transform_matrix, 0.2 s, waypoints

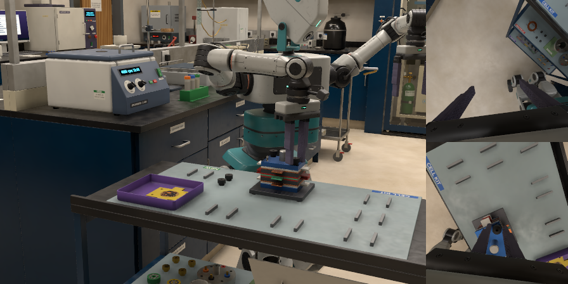R 541 -253 123, 0 0 -100, 16 -99 0, 33. L 336 355 256, 0 0 -100, 0 -100 0, 128. Base. Camera 1742 -1033 521, -89 39 -24, 40 92 1
right matrix: 0.988 0.155 0.000 0.541 0.155 -0.988 0.000 -0.253 0.000 0.000 -1.000 0.123; gripper: 0.033
left matrix: 1.000 0.000 0.001 0.336 0.000 -1.000 0.000 0.355 0.001 0.000 -1.000 0.256; gripper: 0.128
base: 0.000 0.000 0.000

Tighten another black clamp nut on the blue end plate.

right matrix: 0.467 0.884 0.001 0.541 0.884 -0.467 0.001 -0.254 0.001 0.000 -1.000 0.123
base: 0.000 0.000 0.001
